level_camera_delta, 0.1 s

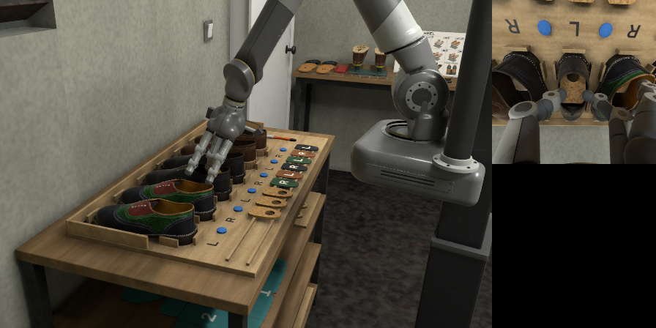R -79 521 1252, -27 96 7, -34 -2 -94, 28, tips 0 -26 176, 30 113 166, 0 25 178, -30 116 165. Base. Camera 641, 1 39 92, 100 -2 0

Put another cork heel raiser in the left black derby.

R500500500500500500485t500502499i500502499m500497499r500504497 B500500500
